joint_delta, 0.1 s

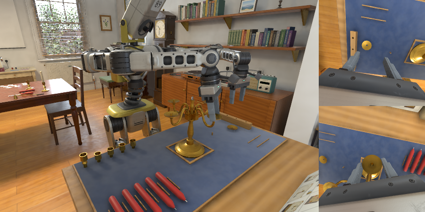R joints 95 -1 -91 60 -91 81 35, 535 72 1045, 17 11 -98, 46 -89 -2, 55. L joints 96 72 -97 101 -88 89 27, 424 377 1014, 0 0 -100, -3 -100 0, 69. Torso joints 464. Base. Camera 941 -453 1316, -78 52 -35, 56 83 -1

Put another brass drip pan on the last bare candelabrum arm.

R500500500500500500500514 B500500500
